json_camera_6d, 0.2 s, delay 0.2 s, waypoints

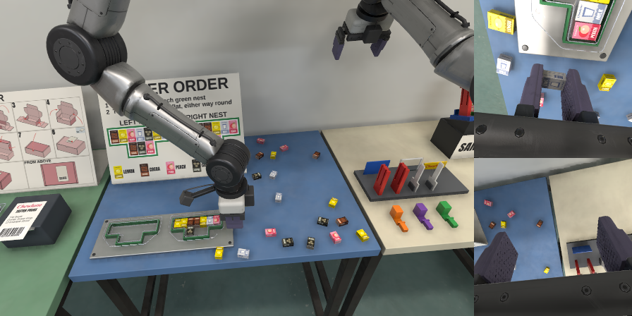R 317 -287 724, 4 48 87, 100 -8 0, 94. L -5 143 651, 6 77 63, 1 -63 78, 25. Base. Camera 576, -6 -77 -63
{"right": {"position": [0.317, -0.287, 0.724], "rotation": [-0.076, -0.871, 0.485, 0.996, -0.084, 0.004], "gripper": 0.094}, "left": {"position": [-0.005, 0.143, 0.651], "rotation": [-0.998, 0.042, 0.050, 0.012, -0.632, 0.775], "gripper": 0.025}, "base": [0.000, 0.000, 0.000]}

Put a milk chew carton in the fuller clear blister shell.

{"right": {"position": [0.316, -0.287, 0.724], "rotation": [-0.076, -0.871, 0.485, 0.996, -0.084, 0.004], "gripper": 0.094}, "left": {"position": [-0.084, 0.152, 0.653], "rotation": [-0.998, 0.046, 0.046, 0.006, -0.631, 0.775], "gripper": 0.021}, "base": [-0.001, 0.000, 0.000]}
